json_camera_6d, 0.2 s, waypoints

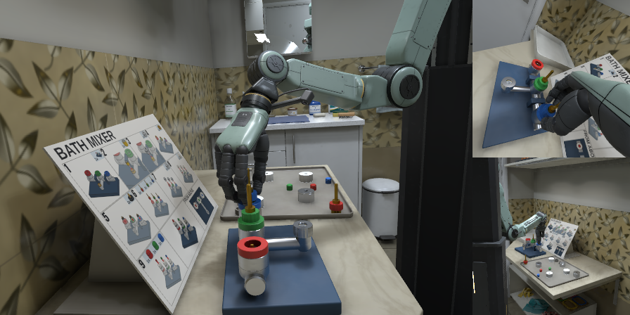R 26 67 659, 7 97 24, -58 23 -78, 36, tips 20 29 149, 31 84 150, 8 83 149, -13 49 80. Base. Camera 337, -7 -97 -23
{"arm": {"position": [0.026, 0.067, 0.659], "rotation": [0.811, 0.086, -0.578, -0.581, 0.229, -0.781], "gripper": 0.036, "thumb": [0.020, 0.029, 0.149], "index": [0.031, 0.084, 0.150], "middle": [0.008, 0.083, 0.149], "ring": [-0.013, 0.049, 0.080]}, "base": [0.000, 0.000, 0.000]}

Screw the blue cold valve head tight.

{"arm": {"position": [0.026, 0.067, 0.659], "rotation": [0.945, 0.008, -0.326, -0.318, 0.243, -0.916], "gripper": 0.035, "thumb": [0.019, 0.029, 0.149], "index": [0.031, 0.084, 0.150], "middle": [0.008, 0.083, 0.149], "ring": [-0.013, 0.049, 0.080]}, "base": [0.000, 0.000, 0.000]}
